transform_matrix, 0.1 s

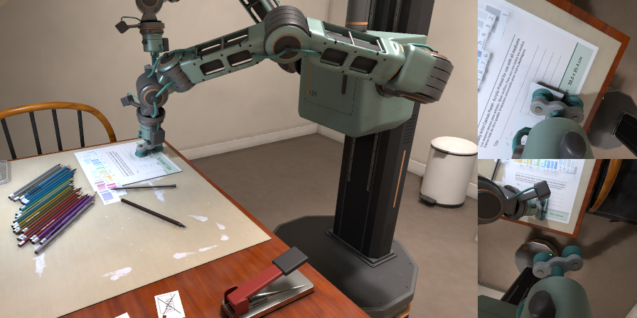R 572 -220 193, 4 13 -99, 47 -88 -10, 40. L 639 -125 5, 3 -30 -95, -98 -18 2, 0. Camera 894 777 381, -47 -79 -40, -86 51 0
right matrix: 0.880 0.473 0.043 0.572 0.464 -0.876 0.133 -0.220 0.100 -0.097 -0.990 0.193; gripper: 0.040
left matrix: 0.174 -0.984 0.031 0.639 -0.937 -0.175 -0.304 -0.125 0.304 0.024 -0.952 0.005; gripper: 0.000

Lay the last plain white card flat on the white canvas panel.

right matrix: 0.880 0.472 0.042 0.573 0.464 -0.876 0.133 -0.220 0.100 -0.097 -0.990 0.192
left matrix: 0.173 -0.984 0.029 0.639 -0.937 -0.174 -0.304 -0.125 0.304 0.026 -0.952 0.002
